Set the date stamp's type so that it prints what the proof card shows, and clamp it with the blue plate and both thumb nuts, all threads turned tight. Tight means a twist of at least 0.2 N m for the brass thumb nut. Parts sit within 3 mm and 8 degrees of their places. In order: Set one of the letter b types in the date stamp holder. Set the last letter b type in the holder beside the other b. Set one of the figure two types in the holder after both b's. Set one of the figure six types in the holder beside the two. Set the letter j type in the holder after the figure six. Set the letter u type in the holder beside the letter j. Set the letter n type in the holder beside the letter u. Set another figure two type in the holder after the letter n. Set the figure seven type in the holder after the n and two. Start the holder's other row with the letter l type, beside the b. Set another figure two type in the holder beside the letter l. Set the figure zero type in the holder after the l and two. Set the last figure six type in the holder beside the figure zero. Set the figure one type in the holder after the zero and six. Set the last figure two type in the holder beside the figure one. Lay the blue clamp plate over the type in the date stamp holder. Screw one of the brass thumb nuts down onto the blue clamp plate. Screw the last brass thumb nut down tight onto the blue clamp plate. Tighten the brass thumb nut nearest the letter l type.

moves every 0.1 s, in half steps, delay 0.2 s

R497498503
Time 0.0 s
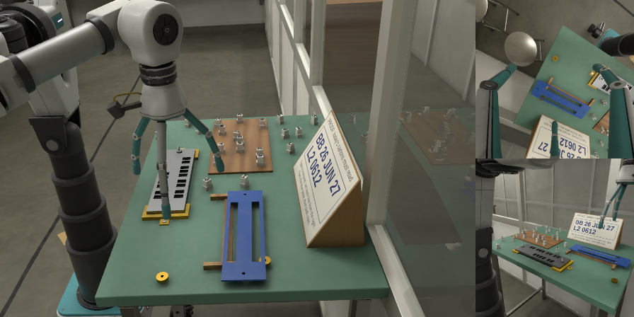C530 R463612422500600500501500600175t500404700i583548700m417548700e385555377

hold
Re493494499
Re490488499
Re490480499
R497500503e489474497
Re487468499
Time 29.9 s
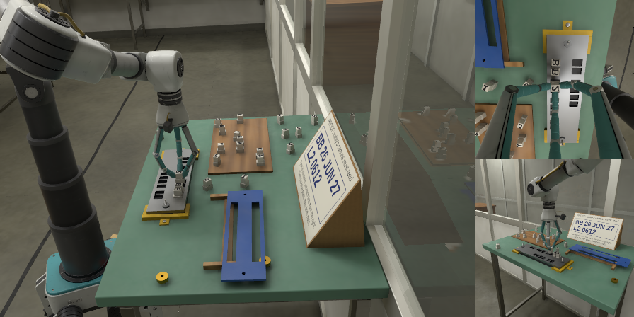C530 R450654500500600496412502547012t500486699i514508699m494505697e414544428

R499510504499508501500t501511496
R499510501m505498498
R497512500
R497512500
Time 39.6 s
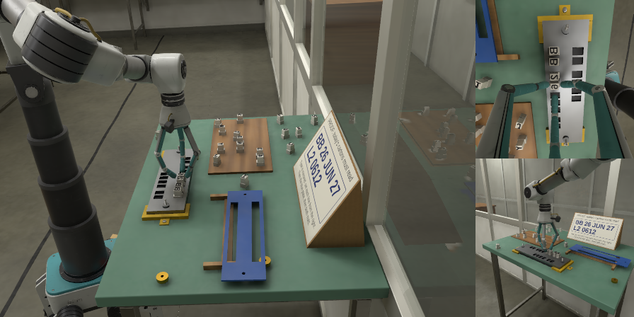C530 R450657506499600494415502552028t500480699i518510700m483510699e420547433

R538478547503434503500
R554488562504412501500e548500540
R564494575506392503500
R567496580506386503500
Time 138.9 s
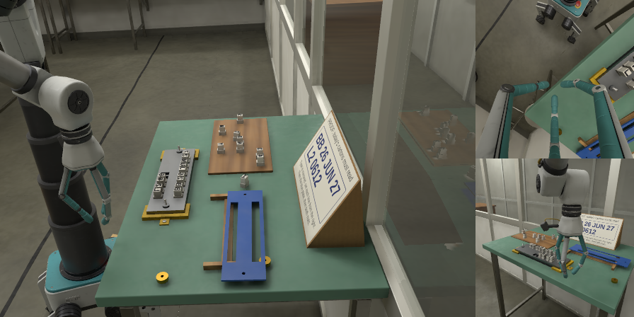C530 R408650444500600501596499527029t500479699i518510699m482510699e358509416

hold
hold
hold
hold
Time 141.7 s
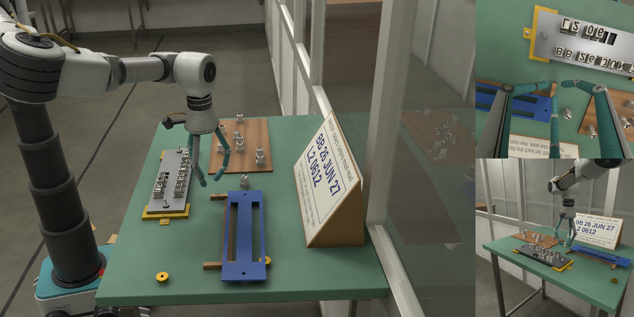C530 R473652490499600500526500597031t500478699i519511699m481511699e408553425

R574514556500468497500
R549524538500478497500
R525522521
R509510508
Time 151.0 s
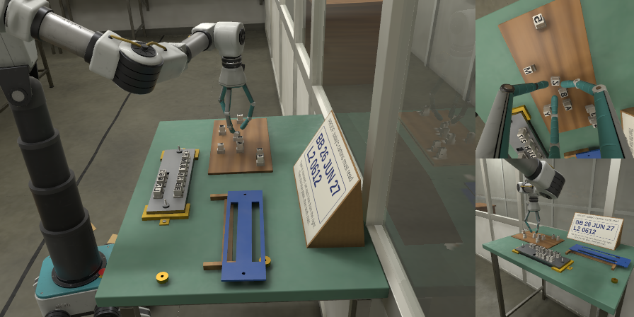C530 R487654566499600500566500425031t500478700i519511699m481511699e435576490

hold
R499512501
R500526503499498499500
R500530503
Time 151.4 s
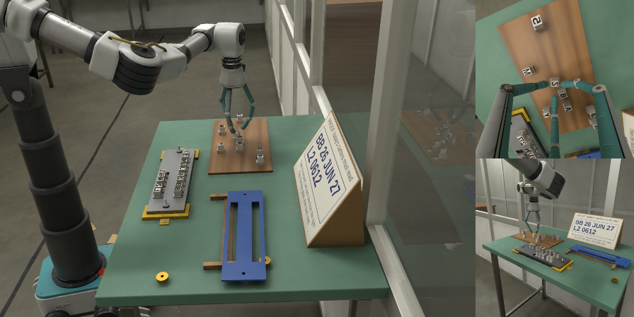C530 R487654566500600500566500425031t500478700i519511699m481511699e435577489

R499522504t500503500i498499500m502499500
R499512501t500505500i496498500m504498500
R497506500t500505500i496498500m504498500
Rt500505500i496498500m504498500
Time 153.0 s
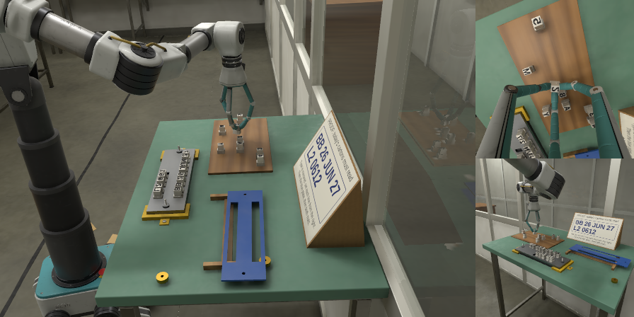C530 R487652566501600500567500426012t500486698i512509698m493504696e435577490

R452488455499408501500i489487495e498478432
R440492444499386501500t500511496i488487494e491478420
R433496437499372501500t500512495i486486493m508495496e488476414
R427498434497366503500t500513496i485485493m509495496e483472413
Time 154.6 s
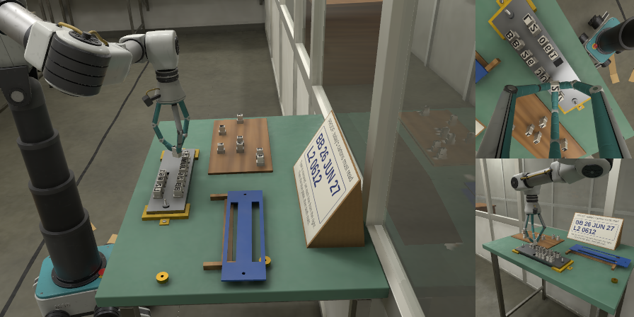C530 R444648523500600497450503587011t500486698i514507699m495504696e422557440

R468514475499442504500m507495497
R483526486499468501500
R490534496
R497526500i484485492m506496497
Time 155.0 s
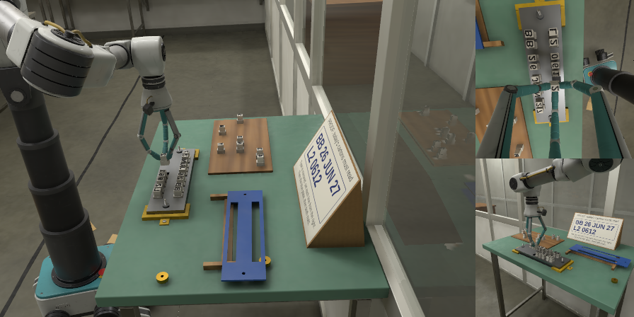C530 R438650516500600496417502556011t500486698i514507699m495504696e417554433

hold
hold
hold
R496498502
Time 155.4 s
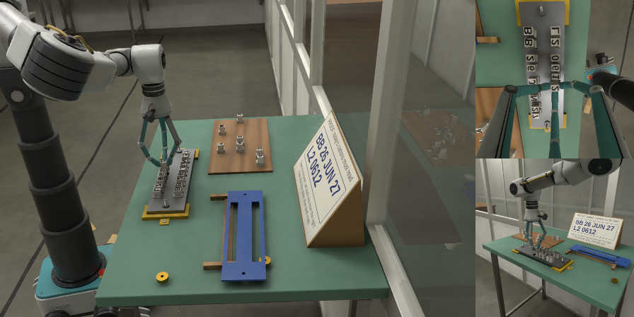C530 R437654515500600496414502551011t500486698i514507699m495504696e417556433

R497502503500502503500
R496506504502504507500
R497510506502506510500
R499512504t501513496m505496498
R497512503
R497510503
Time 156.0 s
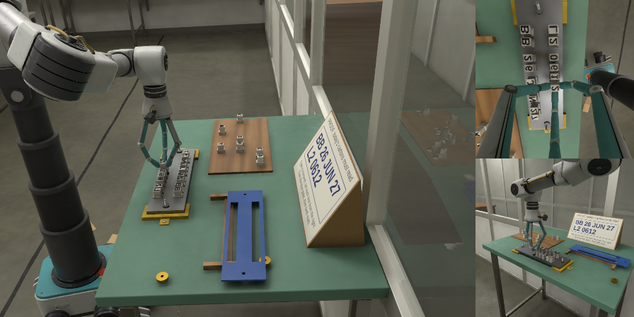C530 R436656516496600497415499552011t500486698i514507699m495504696e417556434

R497510500
R499512501
hold
hold
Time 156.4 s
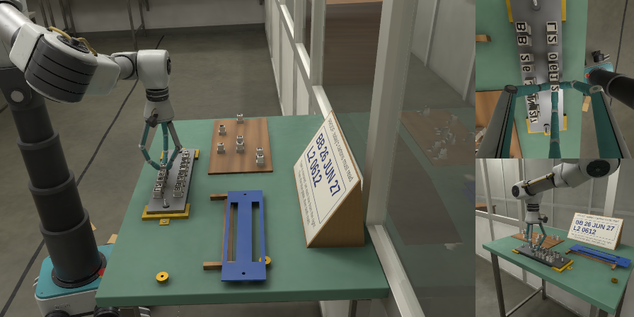C530 R436658516495600497415497553012t500486699i513507699m494504696e417557435

hold
R497498500t501511496i486487493m504497498
Rt500505499i494494498m502499500
Rt500499500i501500500m499500500
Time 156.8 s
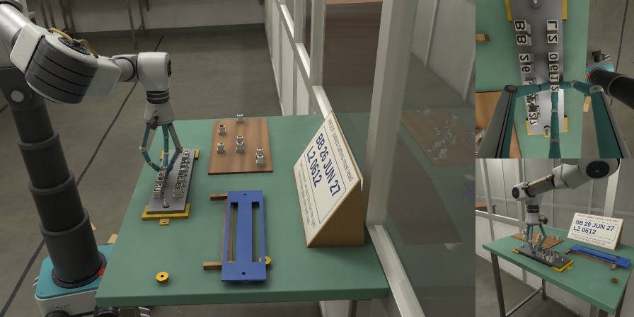C530 R436659516495600497415497553012t500486699i513507699m494503696e417558435

Rt500499500i501500500m499501500
Rt500498500i501501500m498501500
Rt500498500i502501500m498501500
Rt500497500i502501500m497501500
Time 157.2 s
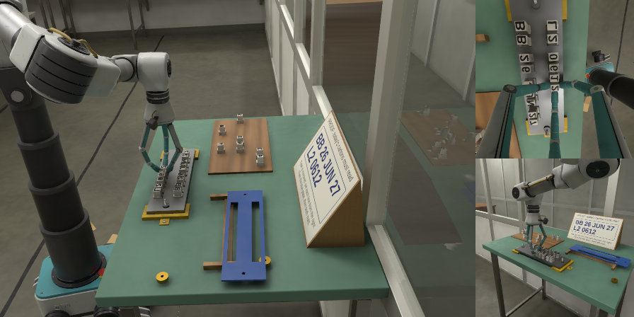C530 R436659516495600497415497553016t500483699i515508699m493504697e417558435

Rt500498500m498501500
Rm494504501
R497484503t500499500i501501500m493504502
R499464501t500498500i502501500m493504502
R510456490t500493500i506504500m491505501
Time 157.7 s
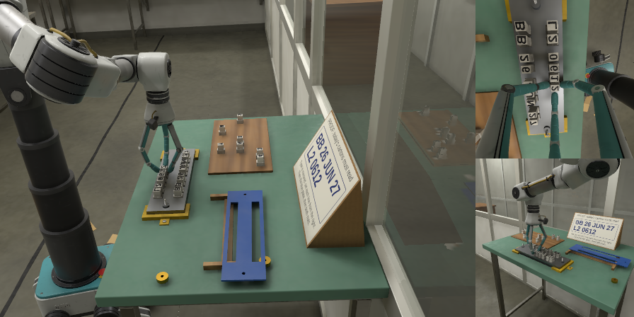C530 R436659516495600497415497553022t500481699i517509699m489506697e417558435

R528460474t500488501i511506501m488507501
R552474448501498499500t500484501i514508501m485509501
R577484421504498498500t500483500i515509500m484509500
R596492401506498497500t500483500i515509500m485509500e462460456
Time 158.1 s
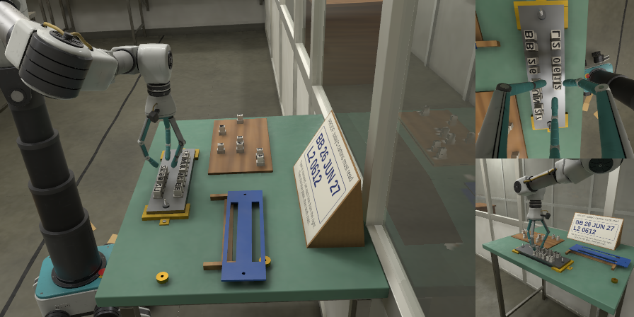C530 R438654514495600497415497553041t500473699i523513699m477513699e416555433

R609496388506500497500t500483500i515509500m485509500
R617498382506500497500t500484500i515509500m485509500
R621496381507498496500t500486500i513507500m487507500
R621496378505498494500
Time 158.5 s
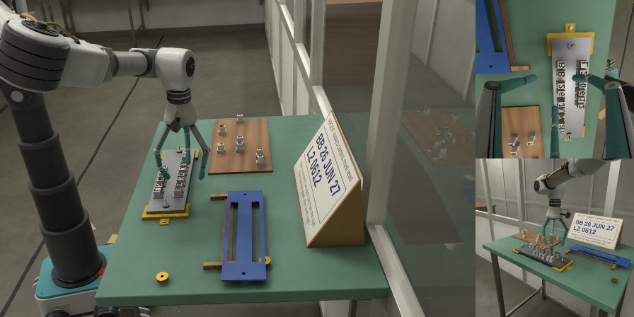C530 R457652495496600500415497552092t500447700i545526700m455526700e411548426

R620496379505498494500
R609498388504500496500
R598500402504500496500e519500515
R573512426e523504519
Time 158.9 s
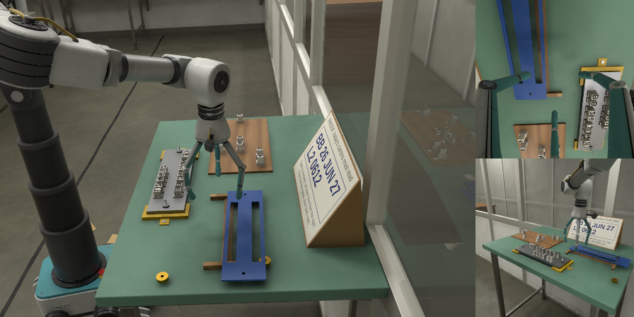C530 R479652474498600504414496551115t500436700i555532700m445532700e408546424

R552524448
R527524471500500497500
hold
R500502497
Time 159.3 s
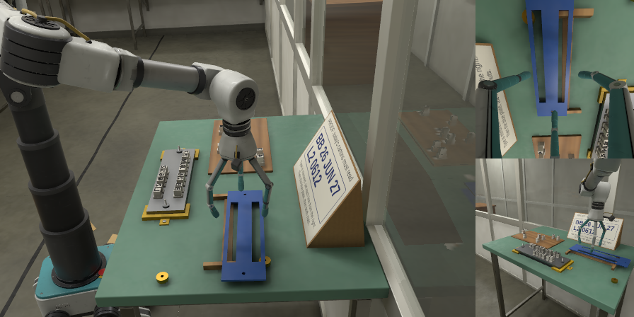C530 R492654462499600506414496551115t500436700i556532700m445532700e412547427

hold
hold
R499512501499498499500
R499526499
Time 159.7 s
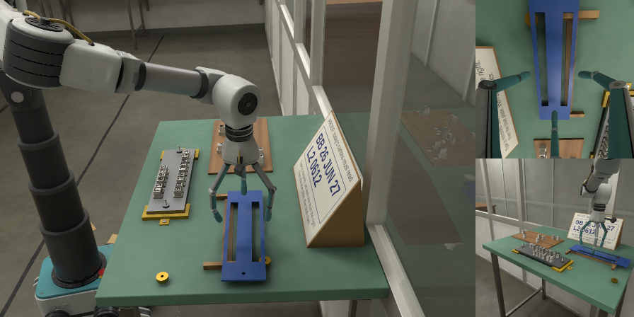C530 R493657460500600507414496551115t500436700i555532700m445532700e413548427

R497532500
R499526501
R497514503
hold
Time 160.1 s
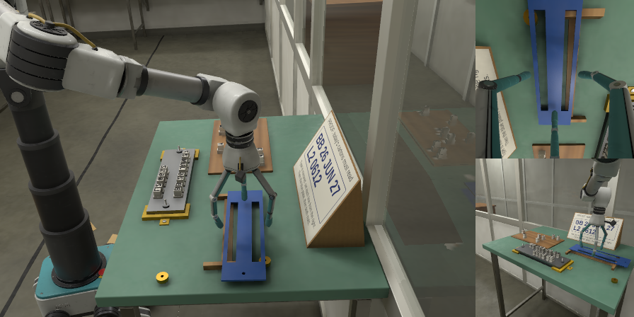C530 R494661460500600506414497550115t500436700i556532700m445532700e413549428

hold
Rt500502500i499500500m502499500
Rt500507500i494497500m507496500
Rt500511500i491495500m510494500
Rt500511500i491495500m510494500
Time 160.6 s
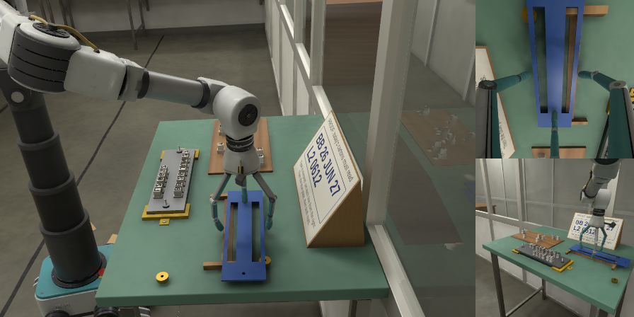C530 R494663460500600506414497550115t500436700i555532700m445532700e414550429

Rt500499500i501501500m510494500
Rt500502500i497497500m502499500
Rt500507499i491493499m505497499
Ri491494499
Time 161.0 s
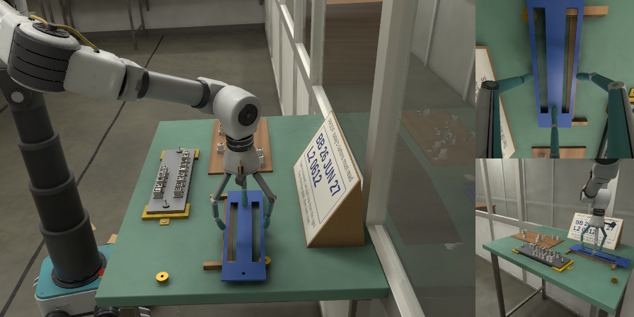C530 R494662460500600506414497550097t500443700i550530700m457524700e414550429

Rt500510499i489493499m506497499
R499500501497498500500t500510500i488492500m508496500
R497500500494496500500t500511500i487492500m508495500
R497500500492492500500t500512499i486490499m507496499
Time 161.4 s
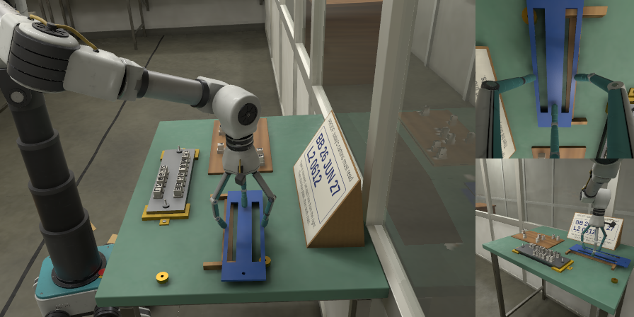C530 R494662460500600506414497550087t500448699i546527699m462522699e414550429

R497500500492492500500t500513499i485488499m506497499
R497496500t500514499i484486498m505497499
R497492500
R497486500
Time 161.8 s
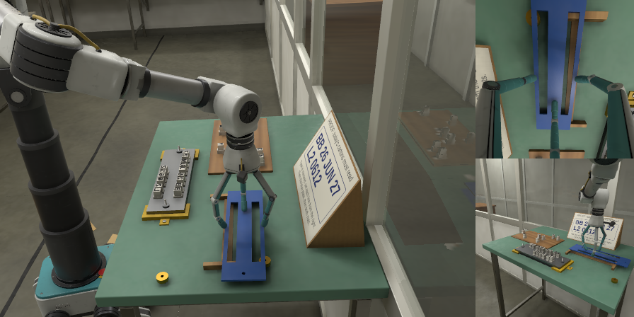C530 R494662459500600502412499547078t500450699i543531699m472516698e415550430

R497480500
R499472501
R499466501
R499452501
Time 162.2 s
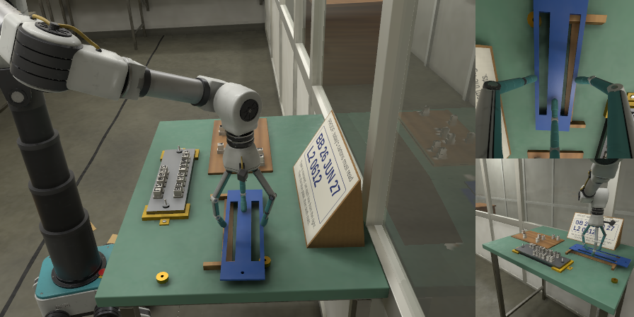C530 R494662459500600501411499546075t500451699i542532699m475514697e414550429

R497444503
R497454503
hold
hold
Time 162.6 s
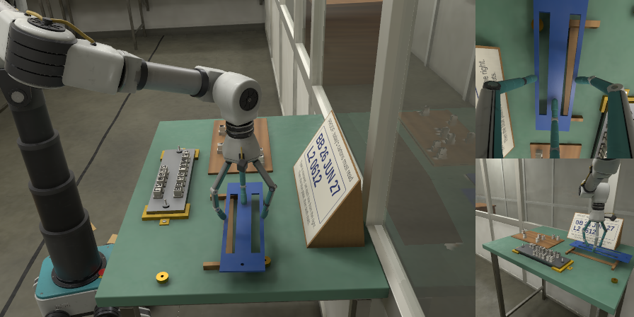C530 R494655459500600501411500546075t500451699i542532699m475514697e413547428

hold
R488494513
R474492528
R456492549e491494492
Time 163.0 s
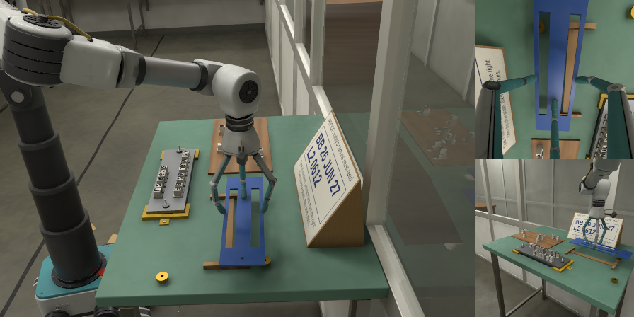C530 R494652459500600501411500546075t500451699i542532699m475514697e413546427

R442494567499498499500e490494490
R430496583e491494492
R423496590e488504492
R419496594e493508496
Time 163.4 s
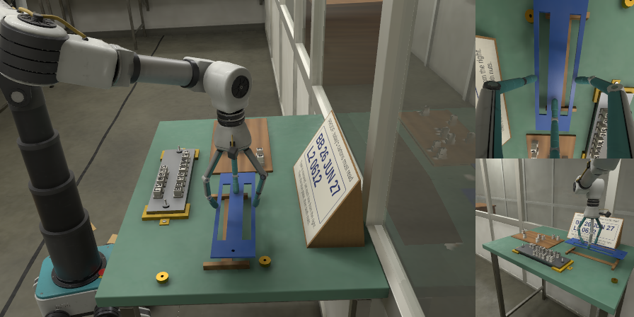C530 R488651466500600501411500546075t500451699i542532699m475514697e411545425

R418496596e496510499
R419496597501498501500e506506505
R419496597
R419498597
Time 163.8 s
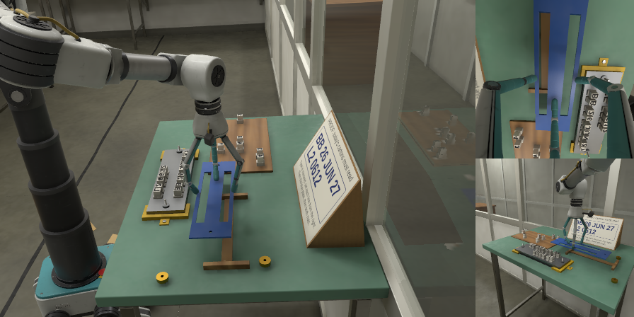C530 R476651480501600500411501546075t500451699i542532699m475514697e409546424

R419498594500498500500
R418496596
R419496594
R426496587
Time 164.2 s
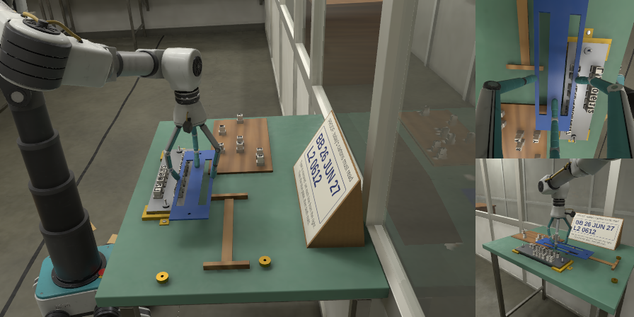C530 R460652499501600501411500545075t500451699i542532699m475514697e412548427

R434498575
R451500558
R466502539500498500500
R481506520
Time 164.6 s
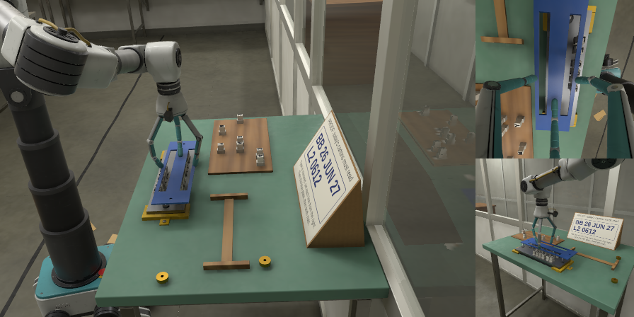C530 R447652514501600501410500544075t500451699i542532699m475514697e416553432

R490508510
R496506504
hold
hold
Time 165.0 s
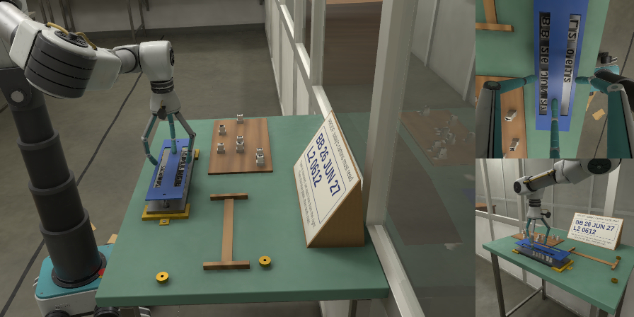C530 R443653519501600501410500544075t500451699i542532699m475514697e418555434

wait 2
R497500500
R497502500497502500500
R497502500
R499502501
